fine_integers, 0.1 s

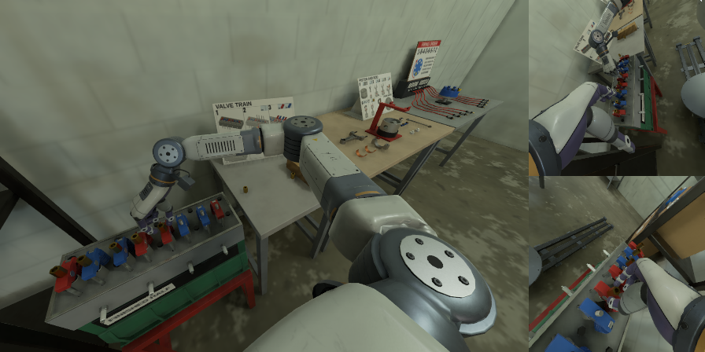R 521 -17 122, 0 0 -100, -5 100 0, 12, tips 15 27 125, 15 66 125, 6 43 74, -10 40 66, -21 40 59. L 410 284 321, 1 0 -100, -34 94 0, 96, tips 15 12 123, 21 -106 124, 4 -106 125, -13 -107 122, -28 -104 102. Base. Head -40 40. Camera 115 -55 548, 59 -49 -65, -64 -77 0
52086,-1673,12154,757,-31406,18,1229,1487,2745,12456,1491,6622,12549,630,4326,7396,-1016,3999,6599,-2123,3953,5941,40956,28397,32058,-5473,30873,-46,9600,1504,1198,12309,2109,-10567,12423,398,-10620,12530,-1253,-10691,12154,-2814,-10437,10222,0,0,0,-6954,7011

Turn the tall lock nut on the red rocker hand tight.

52073,-1556,12104,7716,-30462,12,1266,1473,2754,12455,1449,6584,12512,617,4339,7421,-1019,4002,6615,-2168,3948,5872,40941,28468,32008,-5475,30875,-58,9600,1500,1196,12309,2112,-10564,12424,397,-10618,12530,-1256,-10691,12154,-2816,-10435,10223,-5,-21,1,-6952,7011
